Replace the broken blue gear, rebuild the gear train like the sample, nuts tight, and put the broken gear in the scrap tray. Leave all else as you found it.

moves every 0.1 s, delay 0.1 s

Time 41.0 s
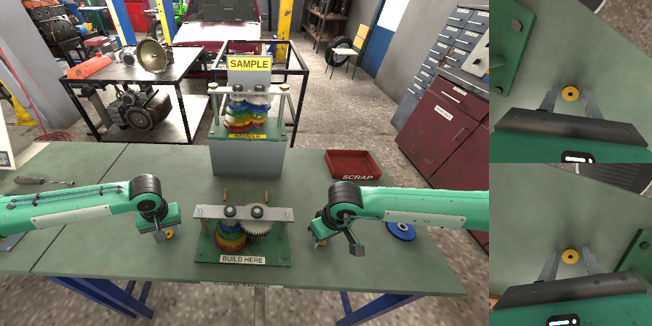C543 R558653320500600500408500462046e643574290 L438653326500600500405500470046e356580288

R500488499500505500500 L501482499500516500500
R500484499500506500500 L503478499500518500500
R499481499500506500500 L505474499500518500500
R499479499500506500500 L507470499500518500500
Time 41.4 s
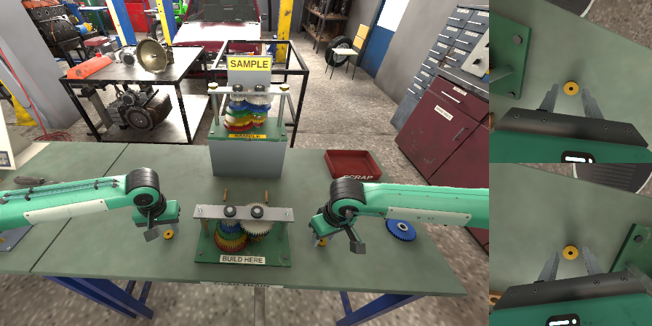C543 R558648320500600500405500468046e644572290 L439646326500600500400500491046e355576288

R499476499500506500500 L509468499500518500500
R499473499500505500500 L510468499500518500500e505485510
R498472499500505500500 L510468498500518500516e507484511
R498471500500506500500 L511468498500518500500e507486511
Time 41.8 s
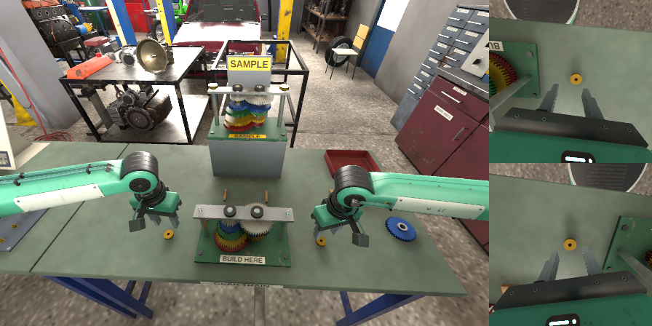C543 R558638320500600500403500476046e644569290 L442633326500600500402500518046e356571292

R497472499500506500500 L512468498500518500500e508485512
R497471499500505500500 L513468499500518500500
R497471499500505500500 L515470499500518500500
R498472499500506500500 L518472499500517500500
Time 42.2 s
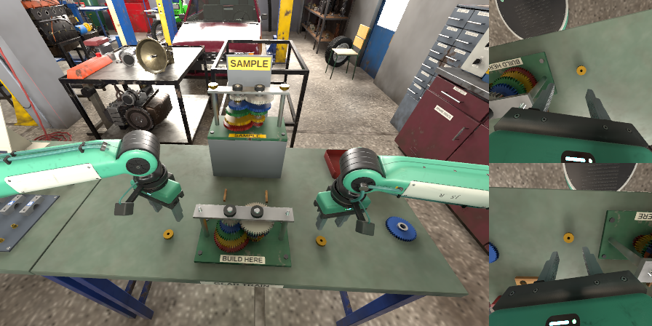C543 R557625320500600500401500485046e644564290 L447618326500600500410500544062e360563296

R498475499500506500500 L522475498500517500500
R498477500500506500500 L526479498500518500500
R498479500500506500500e497488503 L529484498500518500500
R498481499500505500500 L531489498500518500500
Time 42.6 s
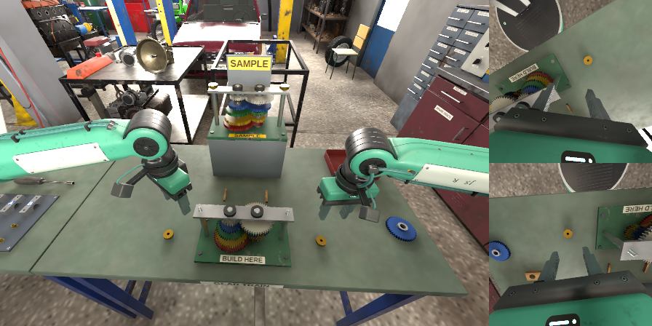C543 R556614320500600500400500494046e644560291 L457608326500600500425500567062e367559304

R499485499500505500500 L532493498500518500500
R499487499500506500500 L533496498500518500500
R499490499500505500500 L533498498501518500500
L533499498501518500500
